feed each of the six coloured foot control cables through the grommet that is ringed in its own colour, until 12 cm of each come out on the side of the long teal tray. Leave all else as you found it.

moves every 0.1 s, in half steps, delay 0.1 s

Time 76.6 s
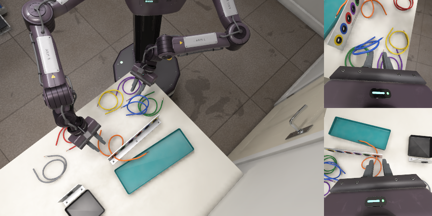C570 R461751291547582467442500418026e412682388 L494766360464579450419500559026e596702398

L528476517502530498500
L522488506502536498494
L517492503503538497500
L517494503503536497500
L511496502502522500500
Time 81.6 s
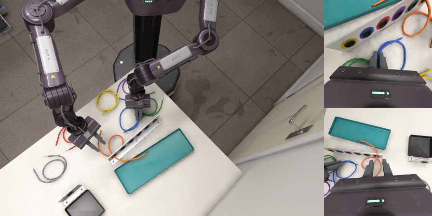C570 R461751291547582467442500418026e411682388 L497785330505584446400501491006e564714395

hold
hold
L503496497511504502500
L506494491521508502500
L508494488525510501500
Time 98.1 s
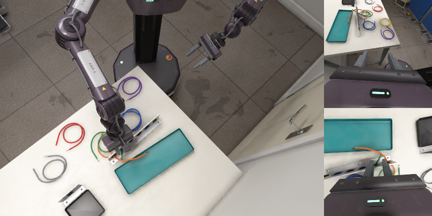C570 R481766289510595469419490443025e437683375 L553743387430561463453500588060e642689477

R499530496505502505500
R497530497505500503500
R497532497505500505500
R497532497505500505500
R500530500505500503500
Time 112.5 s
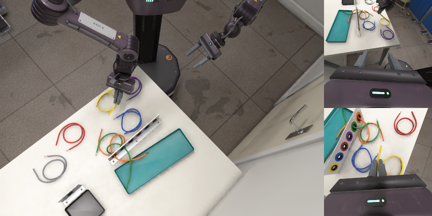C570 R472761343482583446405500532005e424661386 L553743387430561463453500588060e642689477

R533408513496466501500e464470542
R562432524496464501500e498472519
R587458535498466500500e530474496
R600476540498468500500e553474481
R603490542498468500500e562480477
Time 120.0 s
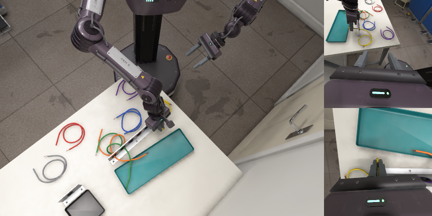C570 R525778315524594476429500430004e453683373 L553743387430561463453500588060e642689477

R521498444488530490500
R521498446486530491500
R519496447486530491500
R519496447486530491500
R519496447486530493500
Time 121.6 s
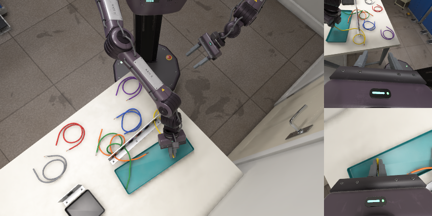C570 R536778286513582445403500477004e477696376 L553743387430561463453500588060e642689477

hold
hold
hold
R497498503498500500522
hold
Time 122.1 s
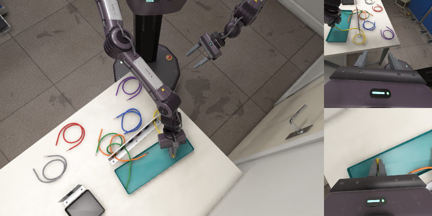C570 R536778286513582444403500477004e477696376 L553743387430561463453500588060e642689477

hold
hold
hold
hold
R497494505500504500500
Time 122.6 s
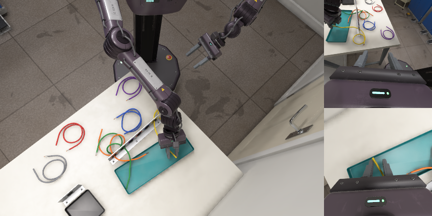C570 R536778286513582444403500477026e477696376 L553743387430561463453500588060e642689477

R490470510500516500500
R481444516500530500500
R478436521500536500500
R476440523502536500500
R473448528502536500500
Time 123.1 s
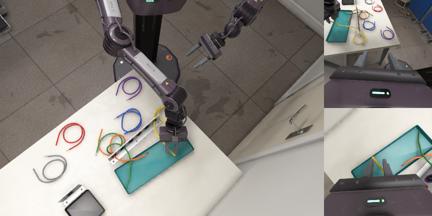C570 R532765290499582443400500502026e477689375 L553743387430561463453500588060e642689477

R470460533500538500500e518478506
R466474540500538500500
R460486545500536500497
R456496552500536500500
R455504557502538500496e502500500
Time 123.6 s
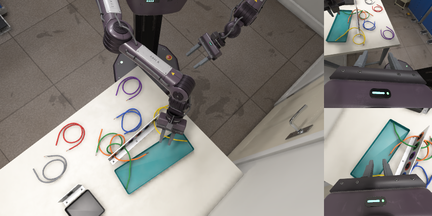C570 R524759299482582446406500533026e477685375 L554743387430561463453500588060e642689477

R455508557502538500500e506496501
R455508559502536500500e511480502
R455508559502536500500e516462507
R455508559500538500500e521454512
R455508559500538500500e521460512
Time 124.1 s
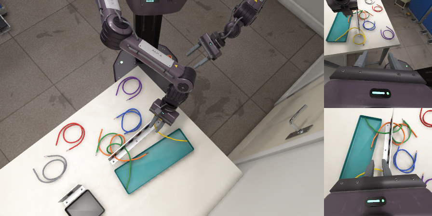C570 R512761316463583457425501566022e477677376 L553743387430561463453500588060e642689477

R453508559502538502496e515466513
R453506559502538500500e512472510
R455506559502536500495e508476509
R457508558502536500500e506482507
R458512560500536500500e501486504
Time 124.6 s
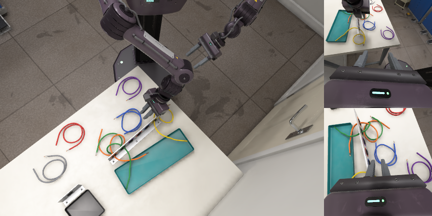C570 R500763332451583473452500588017e478668379 L553743387430561463453500588060e642689477

R455522559500536500500e500492502
R454538551502534500500e502498502
R461560529502520500500e508516498
R471570508500508500500
R482546502
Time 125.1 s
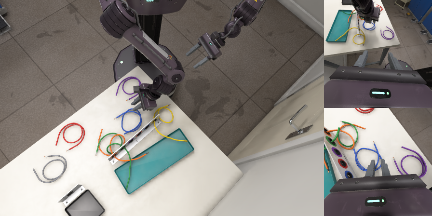C570 R490776341446583486474500597017e478670378 L553743387430561463453500588060e642689477

R492514502
hold
hold
R476510495
R455524489
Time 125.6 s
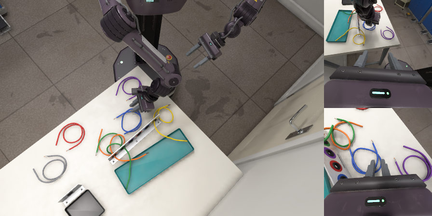C570 R487779341446583486474500597017e477672377 L554743388430561463453500588060e642689477

R463528491
R487524497
R500512502
R501502504
hold
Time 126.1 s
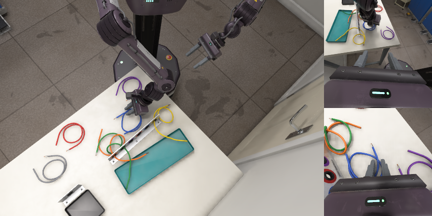C570 R483784340446583486474500597017e475675376 L554743387430561463453500588060e642689477

R496498501500500500483
hold
R498500502
hold
hold
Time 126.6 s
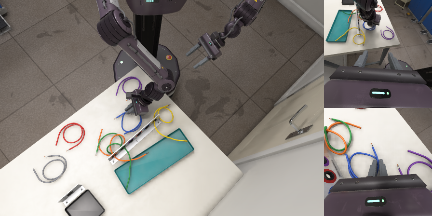C570 R483784340446583486474500597005e475675376 L553743387430561463453500588060e642689477

hold
hold
hold
hold
hold
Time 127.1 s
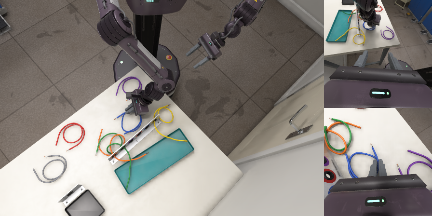C570 R483784340446583486474500597005e475675376 L553743387430561463453500588060e642689477

R498498500
hold
hold
R498478500500484500500
R498454500500470500500
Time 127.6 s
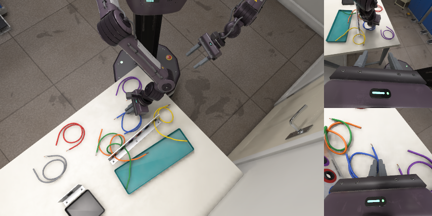C570 R483783339446583483470500595005e474673376 L553743387430561463453500588060e642689477

R500446500498466502500e486442513
R500448502498466502500e491446516
R503448503498464502500
R505446503498464502500
R502448502498466502500
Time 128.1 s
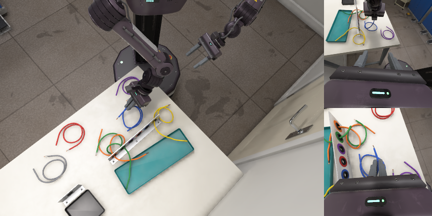C570 R484770340453581467442500582005e470660380 L553743387430561463453500588060e642689477

R503450503498466502500
R505450505498464502500e469462517
R509452506498464502500e460472513
R512456508498466502500e462474512
R515460511498466500500e469470519
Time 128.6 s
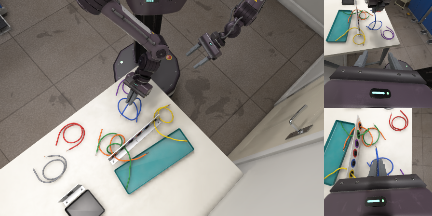C570 R487755341466580450417499555005e460647385 L553743387430561463453500588060e642689477

R518466517498466500500e474472520
R523472520498466500500e470484512
R527478523498464500500e468498503
R532484526496464501500e474500501
R530496524496466501500e484498503
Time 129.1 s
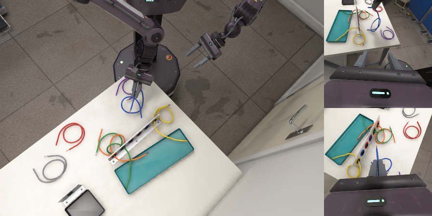C570 R494748346485578439403500524005e452642389 L553743387430561463453500588060e642689477

R525504519498466500500e482500502
R519512510498464500500e461516492
R509518502498464498500e439534484
R499526496498466498500e421548484
R494532491498464498500e410558490
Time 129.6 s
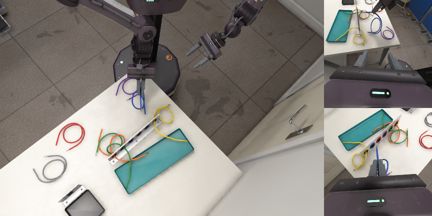C570 R499751348504577436400499494005e444645388 L554743387430561463453500588060e642689476

R491536486498464498500e400564501
R486538483498464498500e395568514
R482542481498464498500e399574523
R481542479498464498500e409572532
R481544476498466498500e420570535
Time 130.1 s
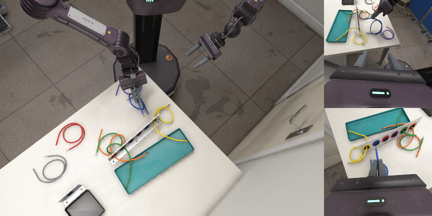C570 R496762343525575439408500462005e418663389 L553743387430561463453500588060e642689477

R480548474498468498500e435574532
R478548472498478498500e459566521
R478544474e476552513
R486526484500496500500e491532504
Re498510500
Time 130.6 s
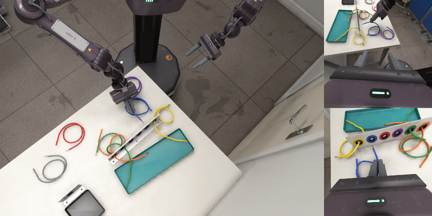C570 R490774336537574444417500445005e403681396 L553743387430561463453500588060e642689477

hold
hold
hold
hold
hold
R500498502
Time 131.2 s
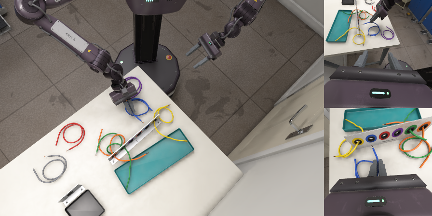C570 R490774335537574445417500444005e402682396 L553743387430561463453500588060e642689477

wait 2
R500500502
hold
R502496498500504500500
R507490492500512500500
R512488487500512500500e517506482
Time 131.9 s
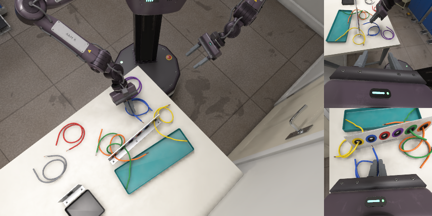C570 R490774335537574444417500445005e403682396 L553743387430561463453500588060e642689477

R517494486e515512485
R517498486e515512485
R517498484e515512485
R514498487
R507500496
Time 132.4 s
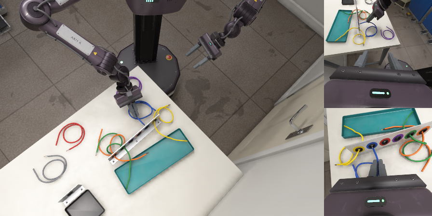C570 R495773331534575442414500449005e407684392 L553743387430561463453500588060e642689477

R500500502498500498500
R498498502
hold
hold
R515504485502490502500
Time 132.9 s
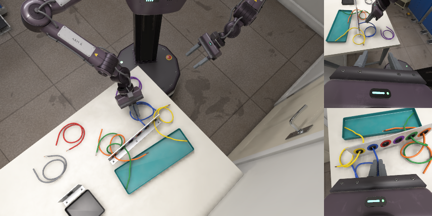C570 R496773330534574442414500449005e407685391 L553743387430561463453500588060e642689477

R530508469505480503500
R537510463505478503500
R534508468502478502525
R521504483
R505498497500496500500
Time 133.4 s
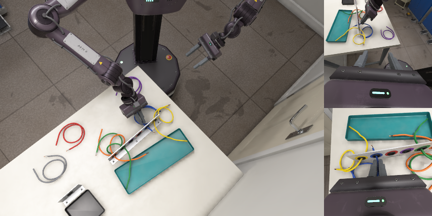C570 R504776322542576451424500435005e415685385 L553743387430561463453500588060e642689477

hold
hold
hold
hold
hold
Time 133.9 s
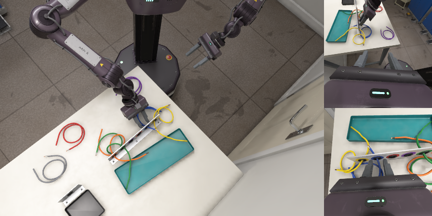C570 R504776322542576451424500435030e415685385 L553743387430561463453500588060e642689477

R500496502500500502504
R501476504508496509500
R503454505515494513500
R513444501517494515500
R520448498513496512500
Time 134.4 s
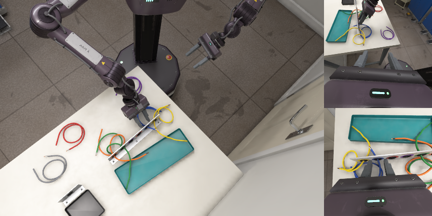C570 R504771322539581457426500433034e417681384 L553743387430561463453500588060e642689477

R514466497508498507500
R502488500503500503503
hold
hold
hold
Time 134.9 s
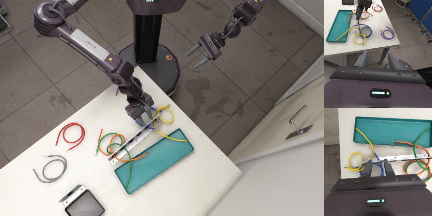C570 R507764321534586463427500432035e422676382 L553743387430561463453500588060e642689477

hold
hold
R507502494510496508494e539488483
R514506487520490518488
R517504482523488524500
R515504485522490526485
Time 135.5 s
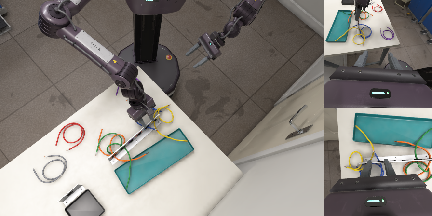C570 R509764320530591470430500429037e430674379 L553743387430561463453500588060e642689477

R512510489519492524500
R507518494519494521500
R502526500516498517500
R498534502511500514500
R495538503508500510500
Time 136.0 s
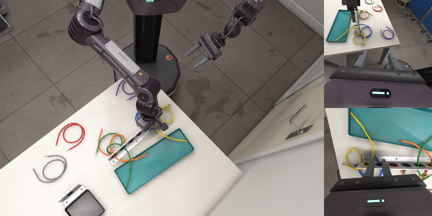C570 R512769317511599490434500425022e454674374 L553743387430561463453500588060e642689477

R495538503508500510500
R495536503509500512500
R497532503508500510500
R494518499506500507500
R489506494e521524502
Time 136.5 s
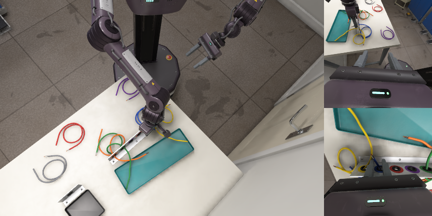C570 R511779317501600499434500425022e467681374 L553743387430561463453500588060e642689477

R491500496
hold
hold
R498498502500500498478
hold
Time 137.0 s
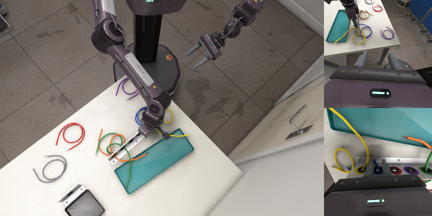C570 R510780316499600500434500425022e469684374 L553743387430561463453500588060e642689477

hold
hold
hold
hold
R504498491495506497500
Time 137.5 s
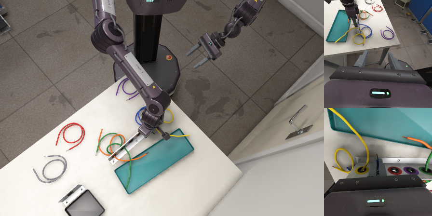C570 R510780316500600500434500425005e469684374 L553743387430561463453500588060e642689477

R514498470487516488500
R521496457482522483500
R524496450480524482500
R524496448478526482500
R524496450478526482500
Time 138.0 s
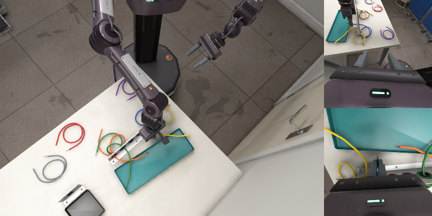C570 R516780306511598486422500437005e466686373 L553743387430561463453500588060e642689477

R524494450476524483500
R524492450474524485500
R523494452475526487500
R522494450475526489500
R520492449475524489500
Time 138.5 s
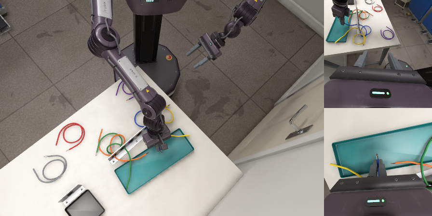C570 R522779293517592464410500456005e465690373 L553743387430561463453500588060e642689477

R520492451473524489500
R514492462480520492500
R505496485
R500496498496502499500
hold
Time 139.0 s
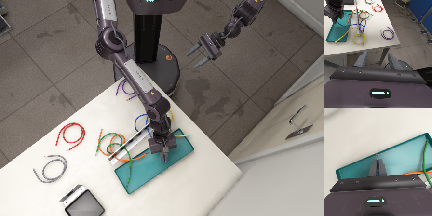C570 R527777281515582446404500473005e470695374 L554743387430561463453500588060e642689477

hold
R497498503
hold
R497498503500500500521
R497498503
hold
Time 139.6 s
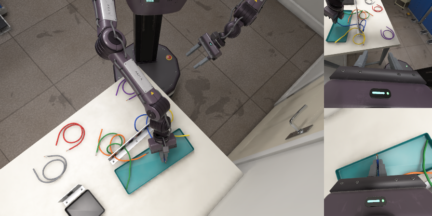C570 R527777281515582445404500473005e470694374 L553743387430561463453500588060e642689477

hold
hold
hold
R495492505
R487458515500506500500
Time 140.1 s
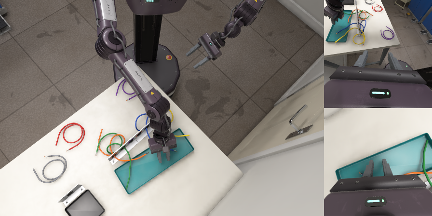C570 R527777282515582445404500473026e469694374 L553743387430561463453500588060e642689477

R475420526502512500500
R466412542502514500500
R459428558502516500500
R453462575502516502500
R449494586502514502497e434480508
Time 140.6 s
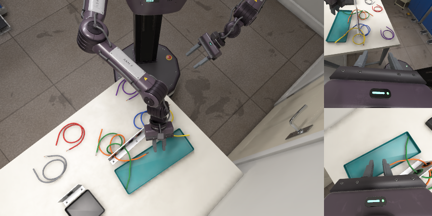C570 R517759295508583444401500486026e452681373 L553743388430561463453500588060e642689477

R448512591502514500500e439488509
R448516593502514500500
R449518595502514500500
R449518595502514502500
R449518595504514501500
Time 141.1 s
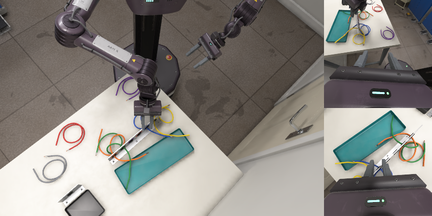C570 R504763319501583444400500499023e436680376 L553743387430561463453500588060e642689477

R450518594504514499497
R450518592502514500500e471502510
R448518593502514500500e483488508
R449518595502514502500e491470508
R449518595502514502500e503462505
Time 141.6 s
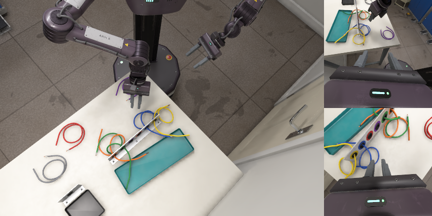C570 R491768344494584446401500511020e428677379 L553743387430561463453500588060e642689477

R450518594502514500500e513460503
R450516594502516500497e518472498
R449516595502514502500e525478495
R449520588502514502500e531480491
R452530565502512500496e523498493
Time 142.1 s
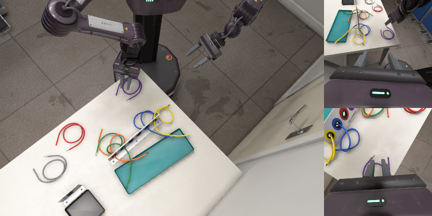C570 R478772367488585448403500523017e432670379 L553743387430561463453500588060e642689477

R459536537502510500500
R473526518
hold
hold
hold
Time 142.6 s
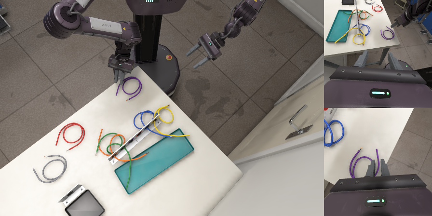C570 R471778374485585450404500528016e434672378 L553743387430561463453500588060e642689477

R492518481
R484538463
R486538472
R492526493500502500500e493528497
R494512509500510500500
